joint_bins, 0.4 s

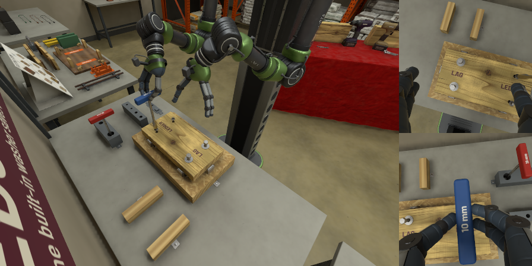R joints -5 3 116 37 -89 95, 559 -116 1116, 45 0 -89, -1 -100 0, 17, tips 0 -19 145, 12 16 146, -12 16 146. L joints -20 0 125 21 -87 117, 500 65 1136, 39 13 -91, 18 -98 -6, 126, tips 0 75 145, 12 -73 147, -12 -74 147. Torso joints 812. Base. Camera 834 429 1525, -49 -47 -73, -71 71 2

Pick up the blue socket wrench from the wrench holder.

128 128 130 128 127 129 5 128 128 128 128 128 128 128 128 128 128 128 129 128 128 128 255 128 128 128 128 128 128 128 128 128 128 128 128 128
